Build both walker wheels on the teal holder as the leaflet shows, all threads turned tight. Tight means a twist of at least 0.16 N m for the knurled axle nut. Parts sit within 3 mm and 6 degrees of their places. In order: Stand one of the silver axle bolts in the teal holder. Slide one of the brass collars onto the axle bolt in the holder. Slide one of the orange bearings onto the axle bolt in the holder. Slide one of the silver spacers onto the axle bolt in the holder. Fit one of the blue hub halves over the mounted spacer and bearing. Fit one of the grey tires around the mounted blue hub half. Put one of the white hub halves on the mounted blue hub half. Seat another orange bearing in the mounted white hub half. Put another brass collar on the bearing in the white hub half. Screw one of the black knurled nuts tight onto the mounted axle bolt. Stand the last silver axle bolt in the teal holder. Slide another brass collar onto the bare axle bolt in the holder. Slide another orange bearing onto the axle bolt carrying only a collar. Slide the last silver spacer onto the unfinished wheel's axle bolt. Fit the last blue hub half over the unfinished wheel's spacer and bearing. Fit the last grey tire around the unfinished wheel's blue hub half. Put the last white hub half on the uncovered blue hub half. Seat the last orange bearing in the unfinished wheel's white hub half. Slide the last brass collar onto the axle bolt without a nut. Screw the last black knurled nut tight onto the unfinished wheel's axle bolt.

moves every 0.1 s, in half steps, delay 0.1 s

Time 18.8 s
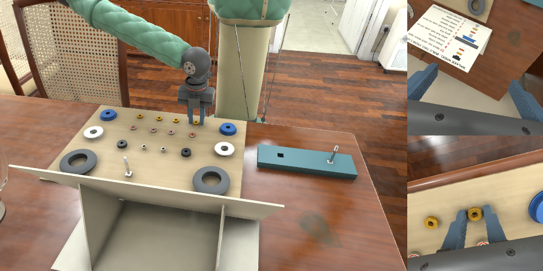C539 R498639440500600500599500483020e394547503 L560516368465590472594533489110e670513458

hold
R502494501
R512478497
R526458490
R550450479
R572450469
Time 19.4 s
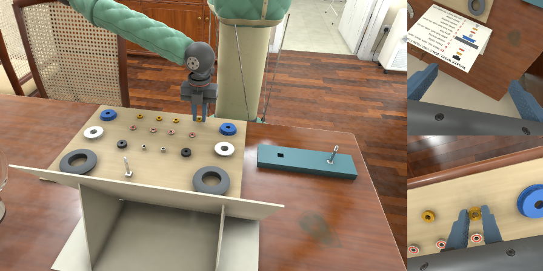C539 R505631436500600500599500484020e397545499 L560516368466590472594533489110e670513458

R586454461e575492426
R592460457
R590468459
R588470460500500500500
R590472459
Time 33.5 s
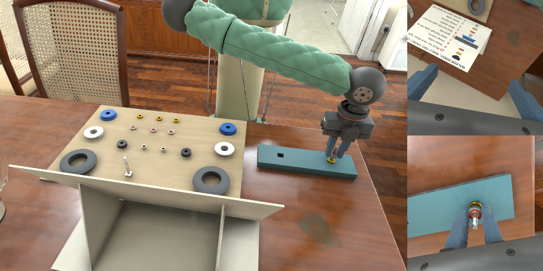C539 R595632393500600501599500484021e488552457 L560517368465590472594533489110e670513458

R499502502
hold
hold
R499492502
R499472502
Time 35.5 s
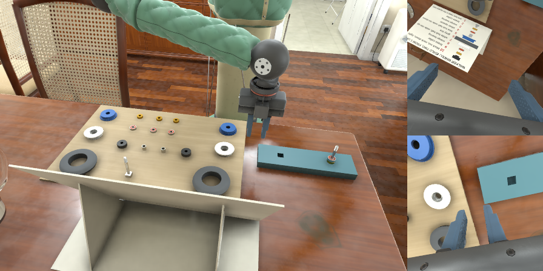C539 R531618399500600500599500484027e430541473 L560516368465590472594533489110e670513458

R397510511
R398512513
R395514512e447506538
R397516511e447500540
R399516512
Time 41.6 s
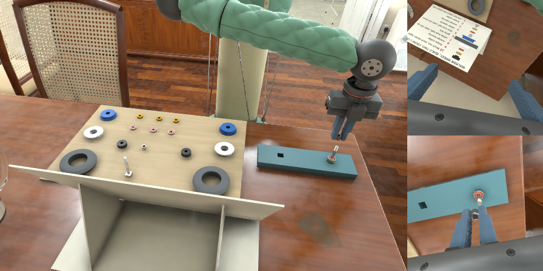C539 R595614393500600501599500483012e486542456 L561517368465590472594533489110e670513458

hold
hold
hold
R501498502
hold
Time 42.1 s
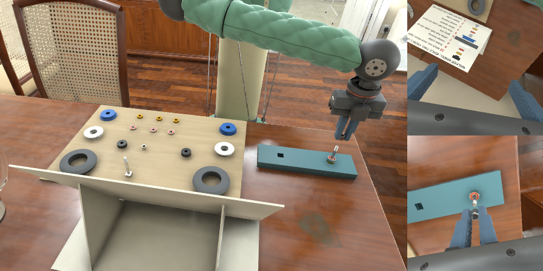C539 R595614392500600500599500483012e486542456 L560516368465590472594533489110e670513458

R496498501
hold
hold
hold
hold
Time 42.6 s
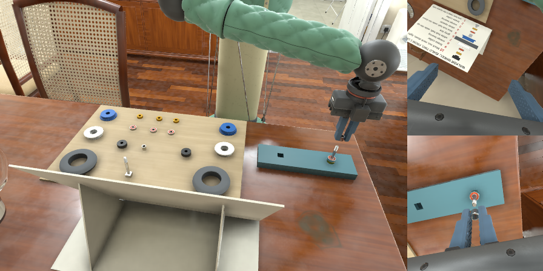C539 R595614392500600500599500483012e486542456 L560516368465590472594533489110e670513458

R499516504
R497534505
R497534505
R499518502
hold
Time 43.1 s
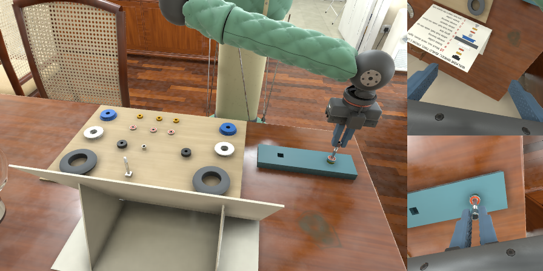C539 R595621393500600500599500483012e487545456 L560517368465590472594533489110e670513458

R499500502
R499496502
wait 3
R497496503
hold
hold
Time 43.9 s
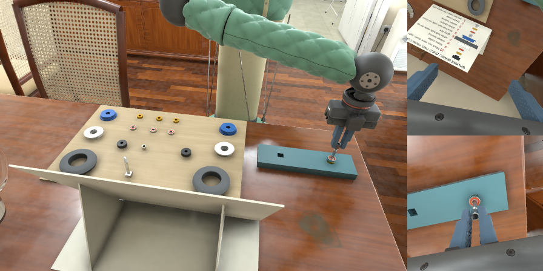C539 R595621393500600500599500483012e487546456 L560516368465590472594533489110e670513458

hold
R499512502
R499528502
R499536502
R498534501
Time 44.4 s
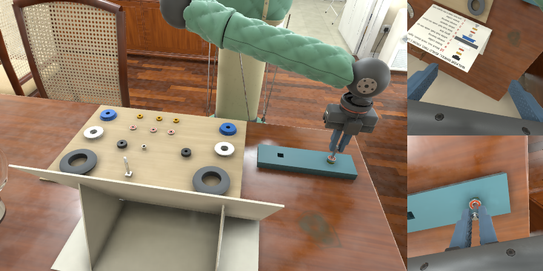C539 R595627393500600501599500483012e487548457 L560516368465590472594533489110e670513458

R497524503498500501500
R497514505498500501511
R499504502
hold
hold
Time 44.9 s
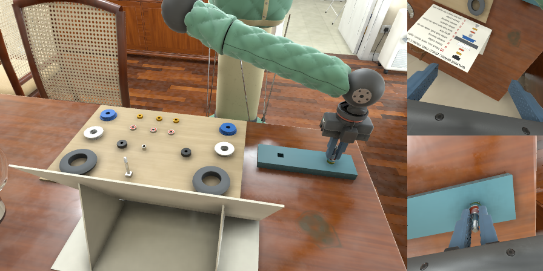C539 R595631393500600500599500483023e488550457 L560516368465590472594533489110e670513458

R499492502
R499470502
R495446504500500500540
R477432515500500500540
R453432526500500500520
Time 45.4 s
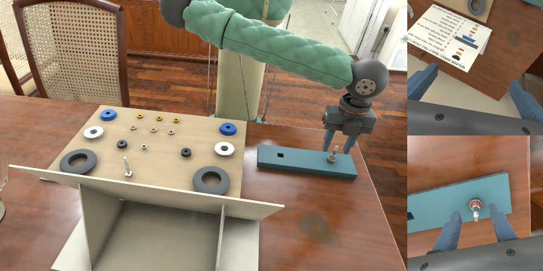C539 R593622394500600500599500483063e484545457 L560517368465590472594533489110e670513458

R430450537
R412476548
R403494553
R403502553
R403508553
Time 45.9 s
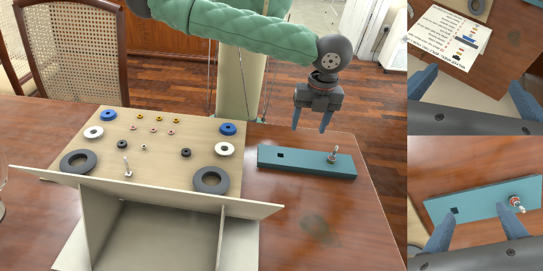C539 R571616406500600499599500483064e458542461 L560516368465590472594533489110e670513458

R405512554
R403516555
R403520553
R403524553
R407526552
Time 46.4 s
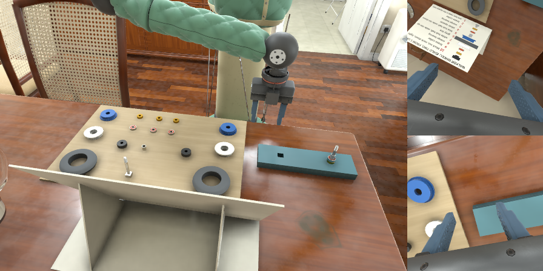C539 R543622421500600499599500483064e432543472 L560516368465590472594533489110e670513458

R411530551
R414536548
R432538538
R452536528
R477520515
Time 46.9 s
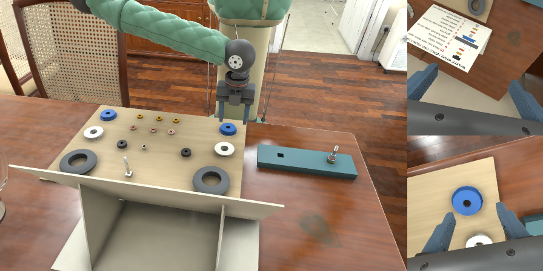C539 R525631431500600500599500483064e414547484 L560516368465590472594533489110e670513458

R493504506
hold
hold
hold
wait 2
R502498501
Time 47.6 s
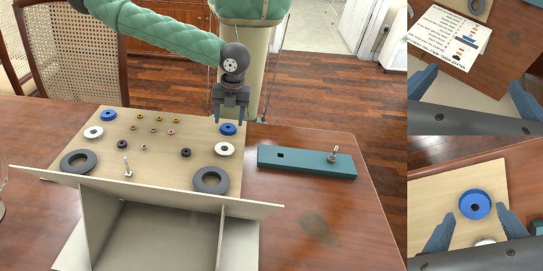C539 R524632431500600500599500483064e413547485 L560516368465590472594533489110e670513458

hold
hold
hold
R501506502
R501516502
R501522504
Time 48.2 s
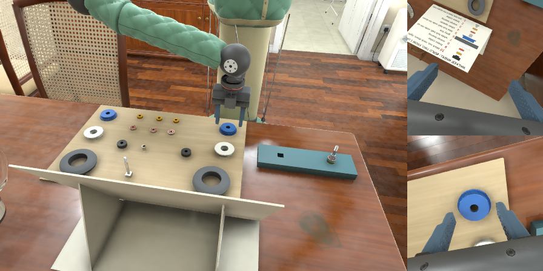C539 R524634431500600500599500483064e414548484 L560516368465590472594533489110e670513458

R501520502
R499516502
R499510502
hold
hold
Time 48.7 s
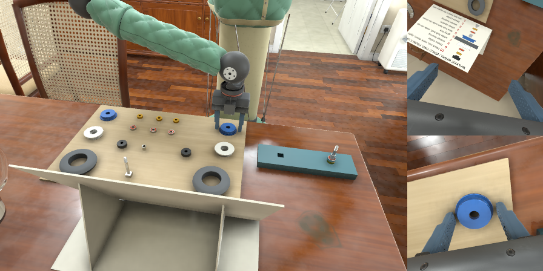C539 R524638431500600500599500483064e414551484 L560516368465590472594533489110e670513458

R501496502500500500479
hold
hold
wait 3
R502494501500500500493
R508476498500500500504
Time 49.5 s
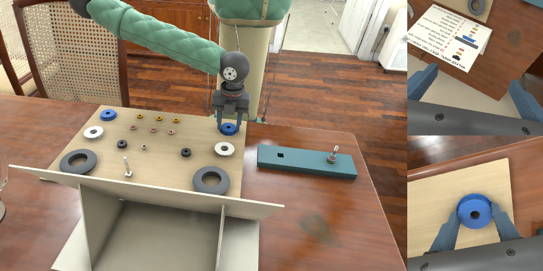C539 R525638431500600500599500483049e415550484 L560516368465590472594533489110e670513458

R518456491e518484482
R543446475e542478465
R564446461
R578452453
R584460451
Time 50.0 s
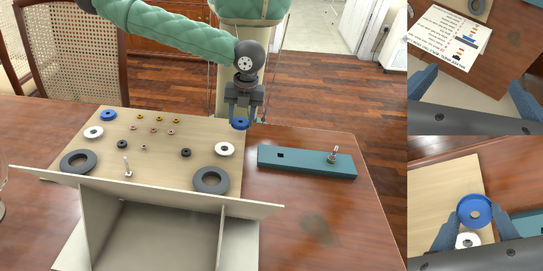C539 R537626423500600501599500483049e425545476 L560516368465590472594533489110e670513458

R585466448
R583468449
R585472448
R585478448
R585480448
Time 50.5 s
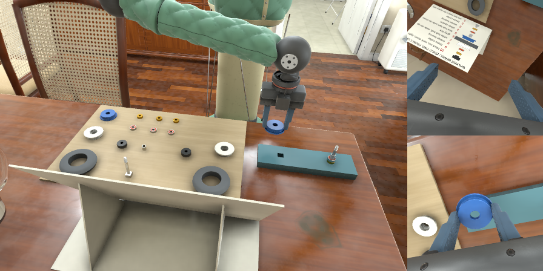C539 R561619408500600501599501484049e449543464 L560516368465590472594533489110e670513458

R583482449
R584486446
R581490449
R569494457
R549498469
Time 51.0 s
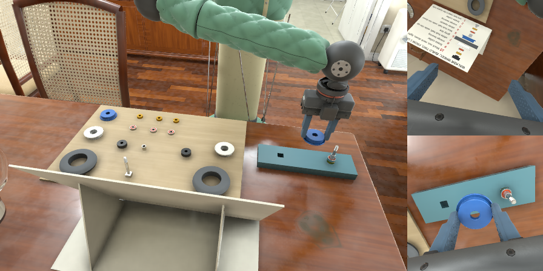C539 R584617393499600501599501483049e474543457 L561517368465590472594533489110e670513458

R525498485
hold
hold
hold
hold
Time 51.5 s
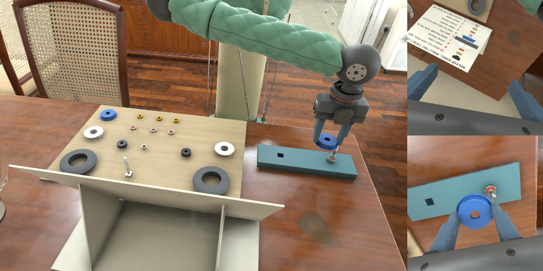C539 R586617392500600500599500483049e478543457 L560516368465590472594533489110e670513458

R501498502
hold
R499498502
hold
hold
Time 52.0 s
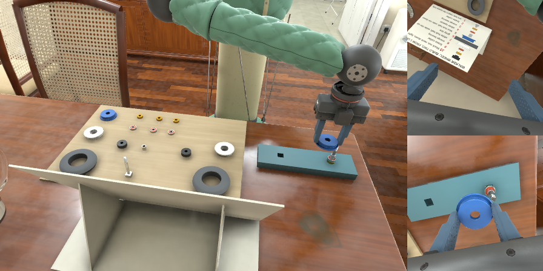C539 R586617392500600500599500484049e478543457 L561517368465590472594533489110e670513458

hold
hold
R520496503
R539498505
R541500507
R530504504
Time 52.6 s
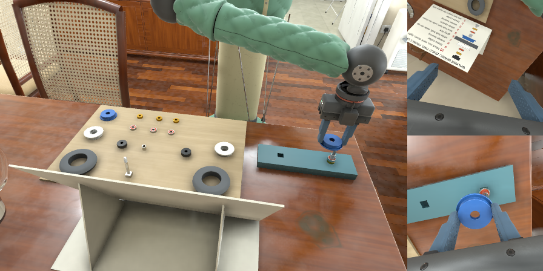C539 R592617392500600500599500484049e484543456 L560516368465590472594533489110e670513458

R516510504
R501520504
R497528503
R499530502
R501530502
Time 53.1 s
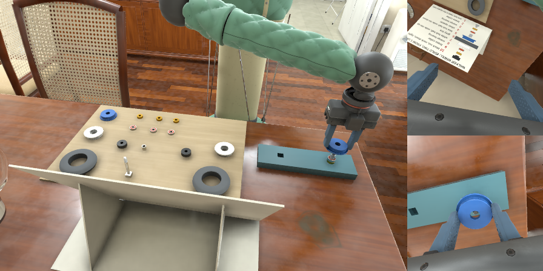C539 R595624393500600500599500483049e487547457 L560516368465590472594533489110e670513458

R501530502
R499524502
R497518503
R497516503
R497522503
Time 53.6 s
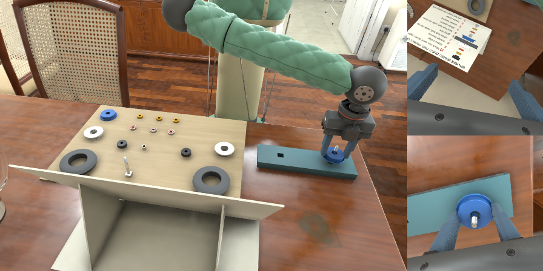C539 R595630392500600500599500484049e488550457 L560516368465590472594533489110e670513458

hold
R500498500
hold
hold
hold
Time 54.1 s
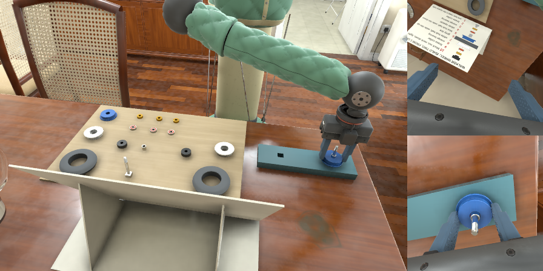C539 R595633392500600500599500484049e489551457 L560516368465590472594533489110e670513458

R499496502500500500511
hold
hold
hold
R499490502
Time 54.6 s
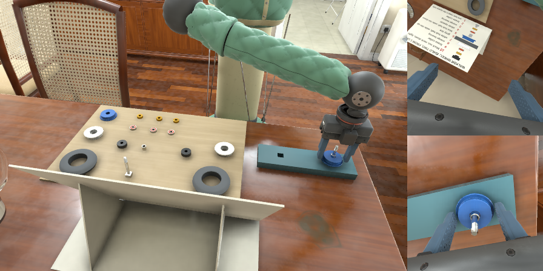C539 R595633392499600500599501484060e489551457 L560517368465590472594533489110e670513458

R499470502
R494446502500500500540
R481426499500500500540
R461426495500500500529
R430446487
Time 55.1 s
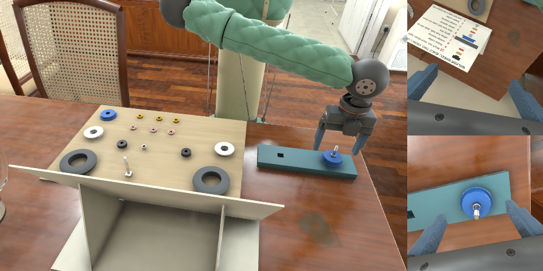C539 R592621392499600500599501483109e483544456 L560516368465590472594533489110e670513458

R408472483
R396488480
R394496479
R399502481
R399504481
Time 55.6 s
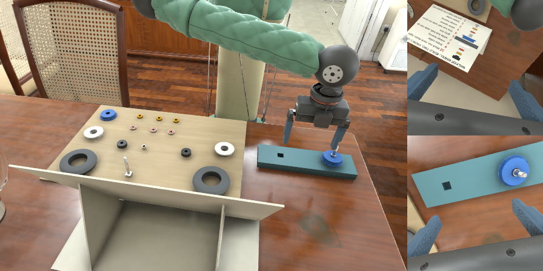C539 R567616386500600500599500483110e463542459 L560517368465590472594533489110e670513458

R396506480
R399510481
R396512480
R398516479
R401518481
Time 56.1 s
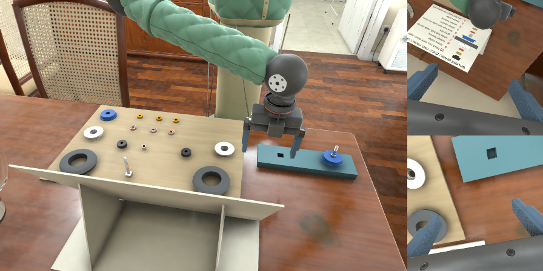C539 R537620380500600500599500483110e445542465 L560516368465590472594533489110e671513458

R403522482
R401528481
R408534483
R430532489
R450528492
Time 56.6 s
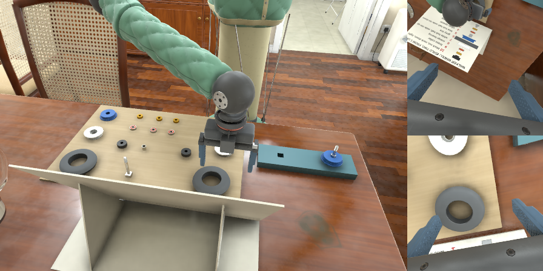C539 R513629375500600500599500483110e434546471 L560516368465590472594533489110e671513458

R478514496
hold
hold
hold
hold
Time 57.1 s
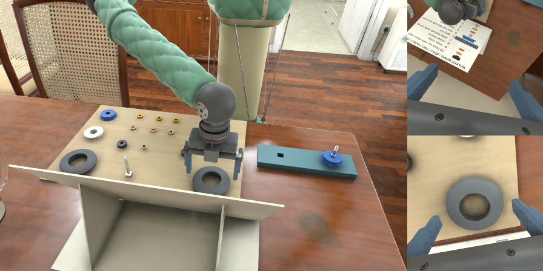C539 R510631374500600500599500483110e433547472 L560516368465590472594533489110e671513458

hold
hold
R499496504
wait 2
R501498502
R500510500
R498524501
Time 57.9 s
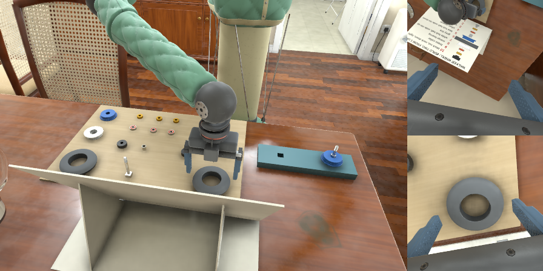C539 R510631374500600500599500483110e433547472 L560516368465590472594533489110e671513458

R499530502
R499530502
R499518502
R501508502
R501502502
